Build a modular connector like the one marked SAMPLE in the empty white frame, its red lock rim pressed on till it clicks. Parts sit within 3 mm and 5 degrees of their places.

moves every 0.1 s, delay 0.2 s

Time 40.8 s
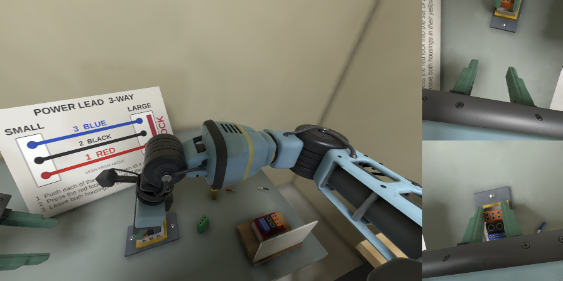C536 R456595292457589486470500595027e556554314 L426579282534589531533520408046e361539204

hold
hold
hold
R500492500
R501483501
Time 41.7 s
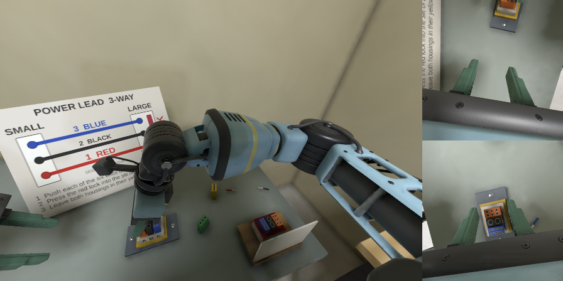C536 R457588294457589487471500596046e556551315 L426579282534589531533520408046e361539204

R525496545500521500500
R526500546500522500500
R526501546500522500500
R526501546500522500500
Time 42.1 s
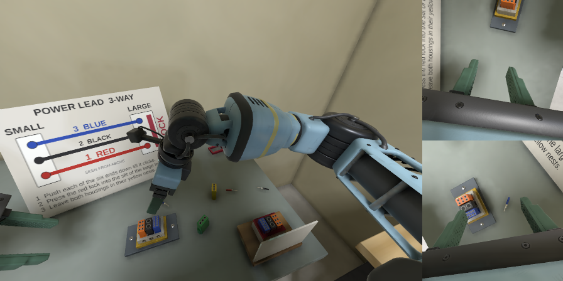C536 R467583311455589499499500600086e566547315 L426579282534589531533520408046e361539204

R526501546501522500500e520495498
R526501546501522499500
R527500546500522500500
R527501545500522500500
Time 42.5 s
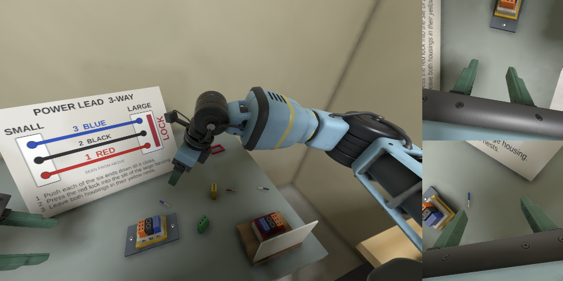C536 R478583330457589514531500595086e576546314 L426579282534589531533520408046e361539204

R527501545501522500500
R527501545501521500500
R527501545500521500500
R528501545500522500500
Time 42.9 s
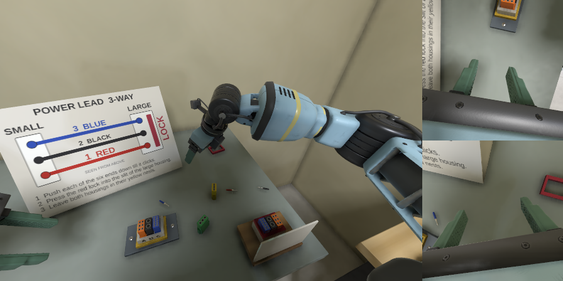C536 R489583350464589527560500580086e582546313 L426579282534589531533520408046e361539204

R527502543501521499500
R525505540501520499500e498497500
R520512532501516500500
R515518523501511500500
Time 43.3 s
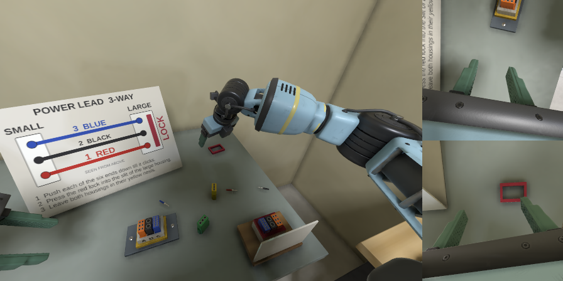C536 R501584369474590536582500557086e583546313 L426579282534589531533520408046e361539204

R508519512500506500500
R502515505
R500508500
hold
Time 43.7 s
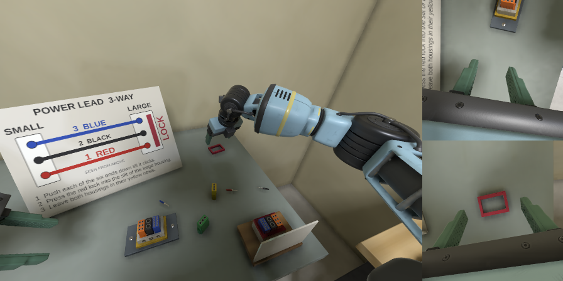C536 R506591377480589540589500545086e582547313 L426579282534589531533520408046e361539204

R500500500
hold
R499502500
R498508501
R497515503
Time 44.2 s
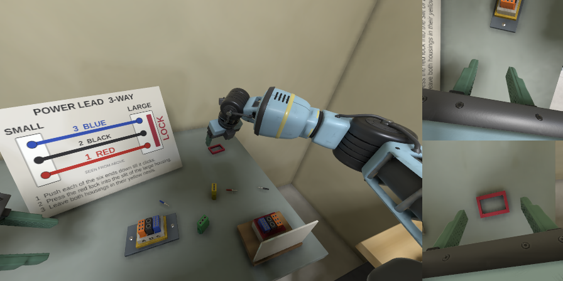C536 R506593377480589540589500545086e582548313 L426579282534589531533520408046e361539204

R496520504500499500500
R497521505
R498517504
R499511503500500500462
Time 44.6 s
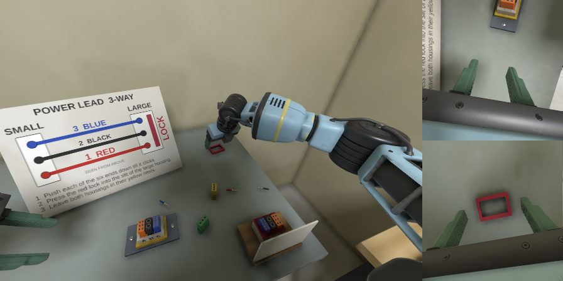C536 R505598378479589540589500545086e581551313 L426579282534589531533520408046e361539204

R499506501
R499504500
hold
hold
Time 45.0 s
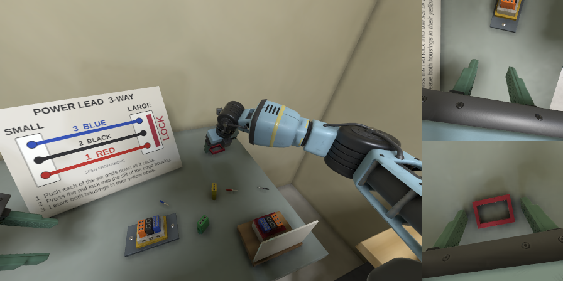C536 R505604380479589540589501546086e579554313 L426579282534589531533520408046e361539204

hold
hold
hold
hold
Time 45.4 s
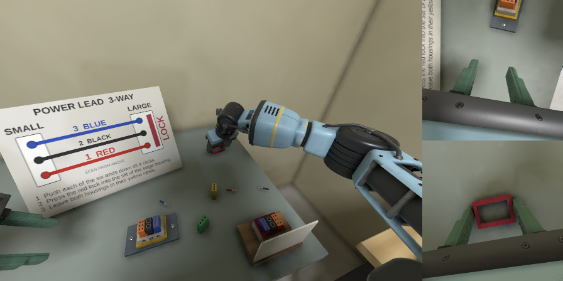C536 R504604380479589540589501546060e579554313 L426579282534589531533520408046e361539204

R501490500
R500479499
R495470490501501500500
R488469478502501501500
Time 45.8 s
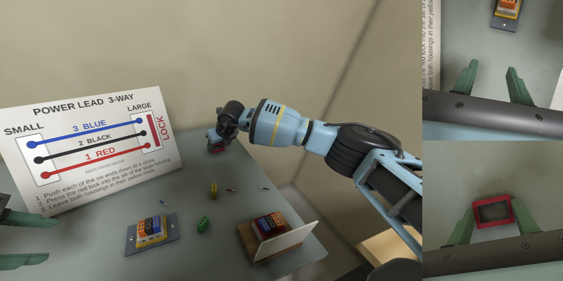C536 R505601380479589540589501545059e579553313 L426579282534589531533520408046e361539204

R480475462502502502500
R475484450502503503500e501490500
R472490444503503503500
R472491443503503503500
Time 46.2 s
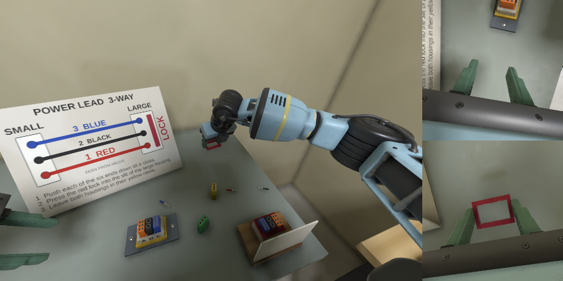C536 R498590368478588542590501543059e581548313 L426579282534589531533520408046e361539204

R472493443503503503500
R472492443503503503500
R472492443503503502500e470494503
R471491443503503502500e463491502
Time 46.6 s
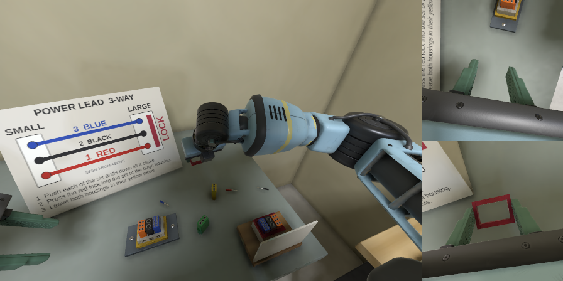C536 R487587343477585548592503539059e578547314 L426579282534589531533520408046e361539204

R471492443503503503500
R472492443503503503500
R473493443503503502500e450493495
R474494446503503502500e449482491
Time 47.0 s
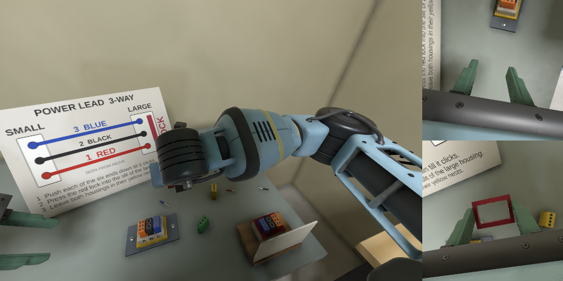C536 R475583319476581553593505535059e563544315 L426579282534589531533520408046e361539204

R478504455503503502500e455484489
R484513467502502502500e467490490
R491517483e480491492
R497516494e493495497
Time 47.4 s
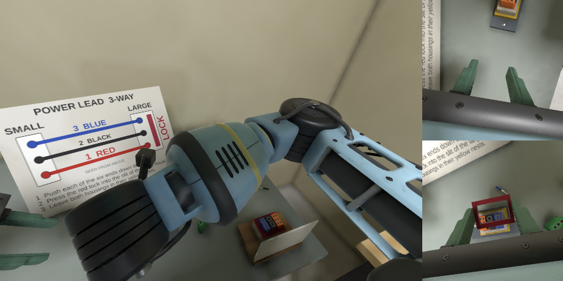C536 R465583298476578558595506531059e542539312 L426579282534589531533520408046e361539204

R500509499
hold
R500500501
hold
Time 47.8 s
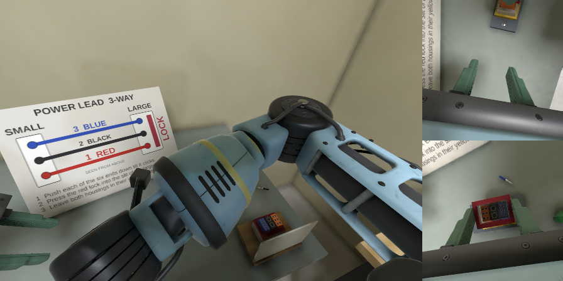C536 R463588295476578558595506531059e537537310 L426579282534589531533520408046e361539204

hold
hold
R500501500
R500503500499500499500
R500505500
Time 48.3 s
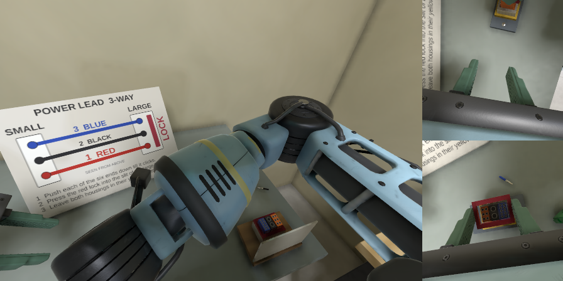C536 R463588295476578558595506531059e537537310 L426579282534589531533520408046e361539204

R500505500499500499500
R500505500499500500500
R498504499
R498503500
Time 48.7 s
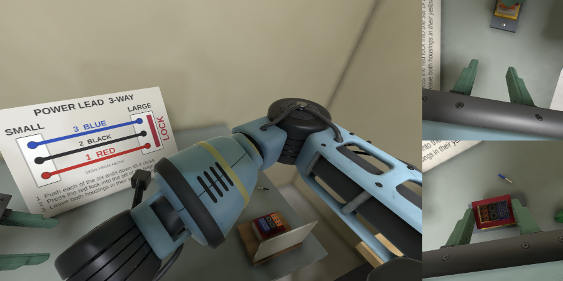C536 R463590295477579557595506531059e537538310 L426579282534589531533520408046e361539204

R498502502
R499503503498500498500
R500504502495500496500
R501505501492501495500
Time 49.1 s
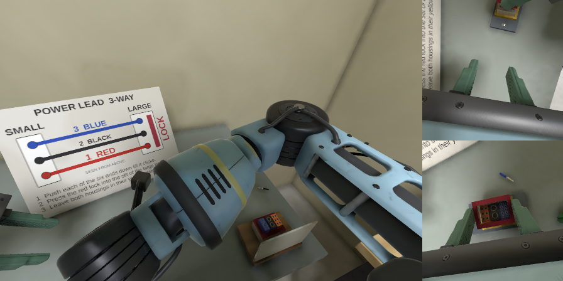C536 R462591295477579556595506531059e537539310 L426579282534589531533520408046e361539204

R500505500492501495500
R500505499492500495500
R500504499492500495500
R501504500494500496500
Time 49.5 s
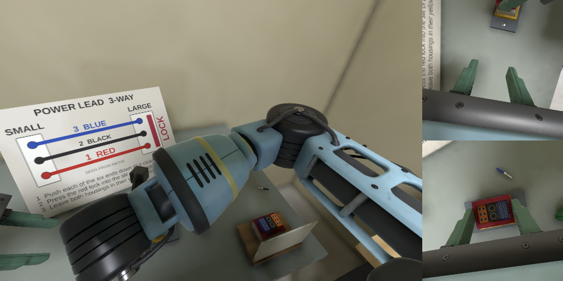C536 R462593296482586548595503530059e537541310 L426579282534589531533520408046e361539204

R500505500
R500506500
R500506500
R500504500
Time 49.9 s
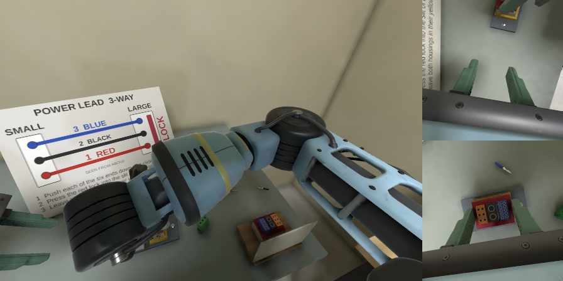C536 R462595295487590541595500530059e537542311 L426579282534589531533520408046e361539204

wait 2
R500504500
R500507500
R501509500
R501511500499500499500
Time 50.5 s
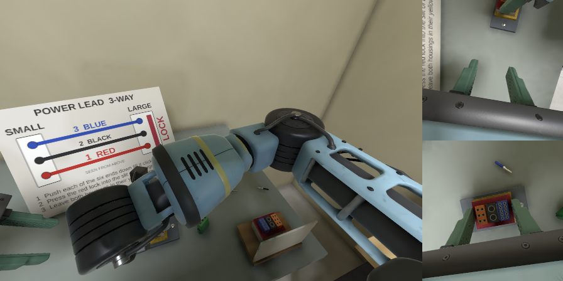C536 R462596296487590542595500530059e537543311 L426579282534589531533520408046e361539204

R501513500
R501515500
R501517500
R501519500
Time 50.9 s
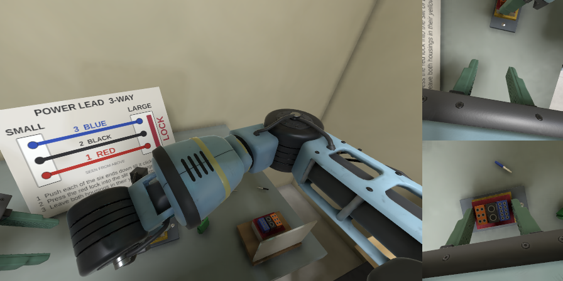C536 R462597296487590542595500530059e537543311 L426579282534589531533520408046e360539204

hold
R501519500
hold
hold
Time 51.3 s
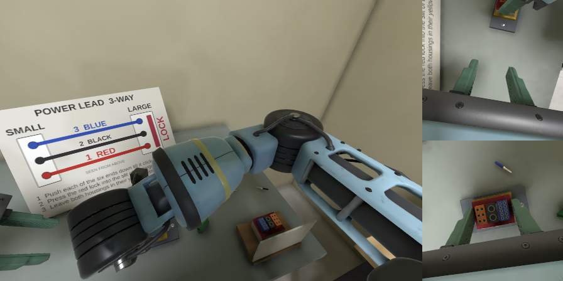C536 R462597296486589543595500530059e536544311 L426579282534589532533520408046e360539204

R501514500
R501508500
R501503500
R501498500
R501497500
hold
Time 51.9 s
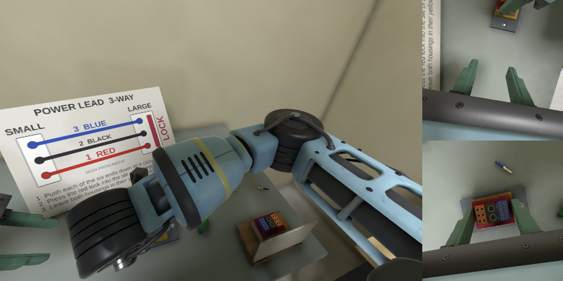C536 R462597296487590542595500530059e537543311 L426579282534589531533520408046e361539204

hold
hold
R501500499
R501502499
hold
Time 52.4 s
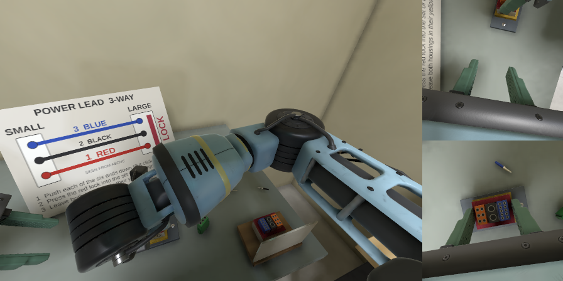C536 R462596296487590541595500530059e537543311 L426579282534589531533520408046e361539204

hold
hold
R501500500499500500521
hold
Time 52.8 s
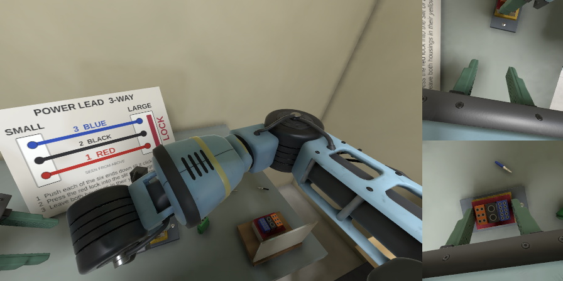C536 R462597296487590541595500530059e537543311 L426579282534589531533520408046e361539204

R500500500
R499500499500500499500
hold
R500500500
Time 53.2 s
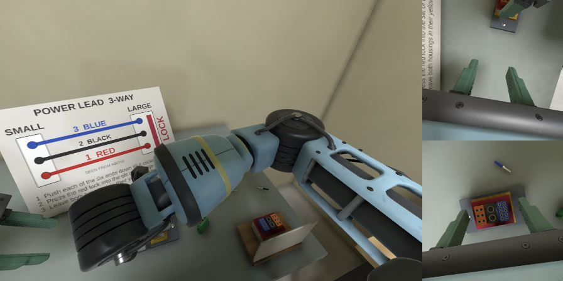C536 R462597296487590541595500530080e537544311 L426579282534589531533520408046e361539204

hold
hold
R500490500
R502479501e502486500
R511465503e511478502
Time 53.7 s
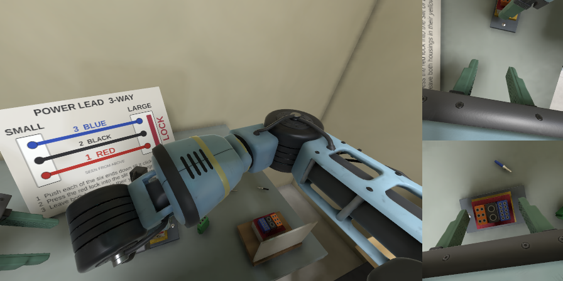C536 R462596295488591541595500530080e537543311 L426579282534589531533520408046e361539204

R521456505e523476505
R532453509500500501500e535469504
R539457511e545463503
R538464511e543471501
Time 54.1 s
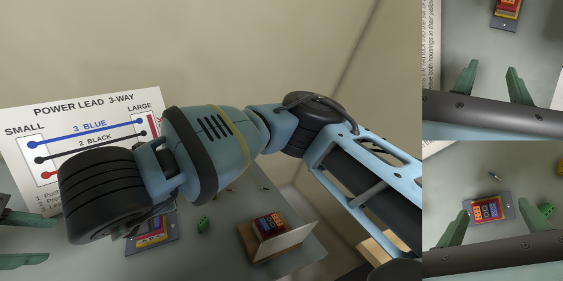C536 R469580297487590541595500530080e542535311 L426579282534589531533520408046e361539204

R532471509499500500500e536483500
R523482506
R515488504
R507494502
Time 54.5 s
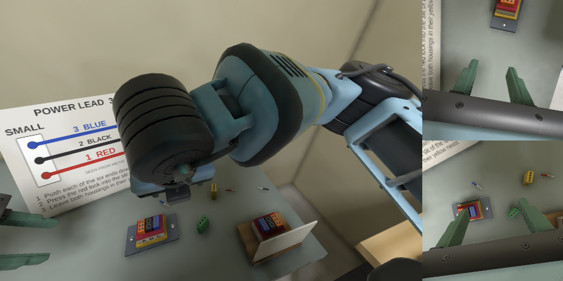C536 R484566301486590541595501531080e559524312 L426579282534589531533520408046e361539204

hold
hold
hold
hold
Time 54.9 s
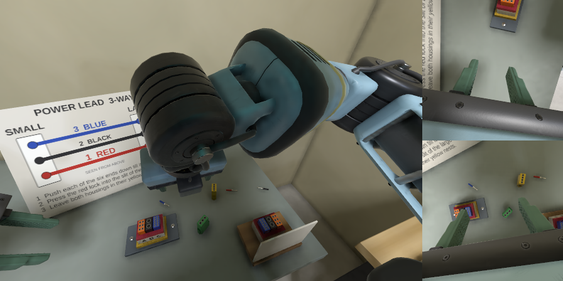C536 R487564302487590540595501531080e564523312 L426579282534589531533520408046e361539204

hold
hold
hold
hold
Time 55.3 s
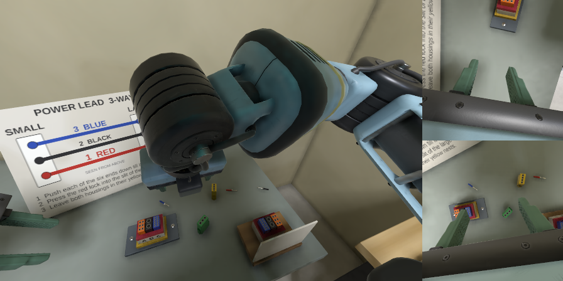C536 R487564302487590541595500530080e564523312 L426579282534589531533520408046e361539204

hold
hold
hold
hold
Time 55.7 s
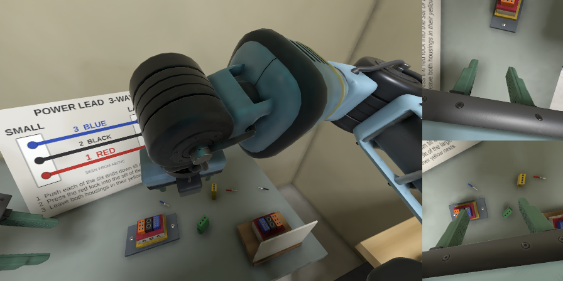C536 R487564302487590541595500530080e564523312 L426579282534589531533520408046e361539204

done
